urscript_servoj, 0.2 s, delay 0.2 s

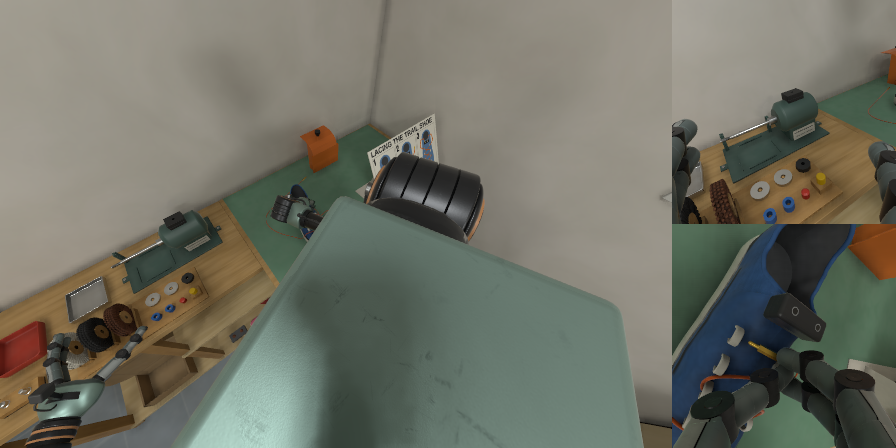R joints -1 18 88 -20 -82 95, 432 -493 915, 9 -61 -79, -6 -79 61, 0, tips 0 -1 146, 12 3 148, -12 3 146. L joints 5 12 87 86 -53 -1, 589 133 1075, 62 -76 -19, -78 -59 -20, 126, tips 0 75 145, 12 -74 147, -12 -74 147. Torso joints 901. Base. Head -62 57. Camera 86 -63 1649, 25 -48 -84, -89 -46 0
servoj([-0.0156, 0.3154, 1.5359, -0.3460, -1.4330, 1.6514]) # right
rq_move(255) # right
set_thumb([0.000, -0.001, 0.146]) # right
set_index([0.012, 0.003, 0.148]) # right
set_middle([-0.012, 0.003, 0.146]) # right
servoj([0.0826, 0.2055, 1.5187, 1.5084, -0.9221, -0.0215]) # left
rq_move(0) # left
set_thumb([0.000, 0.075, 0.145]) # left
set_index([0.012, -0.074, 0.147]) # left
set_middle([-0.012, -0.074, 0.147]) # left
set_torso([0.901])
set_base([0.000, 0.000, 0.0000])
set_head([-1.0894, 0.9985])

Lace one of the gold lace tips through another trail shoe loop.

servoj([0.0211, 0.2708, 1.4761, -0.3907, -1.4055, 1.6534]) # right
set_thumb([0.000, 0.009, 0.140]) # right
set_index([0.012, -0.008, 0.143]) # right
set_middle([-0.012, -0.005, 0.143]) # right
servoj([0.0833, 0.2046, 1.5179, 1.5074, -0.9224, -0.0214]) # left
set_head([-1.0873, 0.9990])
